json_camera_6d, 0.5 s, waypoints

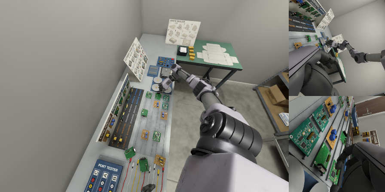R 152 -71 935, -56 21 80, -43 76 -50, 18, tips 16 23 108, 23 69 109, 5 43 74, -11 40 66, -27 37 60. L 51 448 390, 92 -39 -1, 28 69 -67, 96, tips 15 12 123, 26 -105 124, 5 -106 125, -16 -106 122, -40 -102 103. Base. Head -57 57. Camera 805, 0 -54 -84
{"right": {"position": [0.152, -0.071, 0.935], "rotation": [0.714, 0.617, 0.330, -0.426, 0.757, -0.495], "gripper": 0.018, "thumb": [0.016, 0.023, 0.108], "index": [0.023, 0.069, 0.109], "middle": [0.005, 0.043, 0.074], "ring": [-0.011, 0.040, 0.066], "little": [-0.027, 0.037, 0.060]}, "left": {"position": [0.051, 0.448, 0.390], "rotation": [-0.267, -0.613, -0.744, 0.282, 0.689, -0.668], "gripper": 0.096, "thumb": [0.015, 0.012, 0.123], "index": [0.026, -0.105, 0.124], "middle": [0.005, -0.106, 0.125], "ring": [-0.016, -0.106, 0.122], "little": [-0.040, -0.102, 0.103]}, "base": [0.000, 0.000, 0.000], "head": [-0.999, 0.999]}

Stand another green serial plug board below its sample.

{"right": {"position": [0.145, -0.054, 0.942], "rotation": [0.733, 0.601, 0.318, -0.405, 0.762, -0.505], "gripper": 0.015, "thumb": [0.016, 0.026, 0.108], "index": [0.023, 0.066, 0.109], "middle": [0.005, 0.044, 0.073], "ring": [-0.012, 0.041, 0.065], "little": [-0.027, 0.037, 0.059]}, "left": {"position": [0.051, 0.448, 0.390], "rotation": [-0.267, -0.613, -0.744, 0.281, 0.689, -0.668], "gripper": 0.096, "thumb": [0.015, 0.012, 0.123], "index": [0.026, -0.105, 0.124], "middle": [0.005, -0.106, 0.125], "ring": [-0.016, -0.106, 0.122], "little": [-0.040, -0.102, 0.103]}, "base": [0.000, 0.000, 0.000], "head": [-0.999, 0.999]}
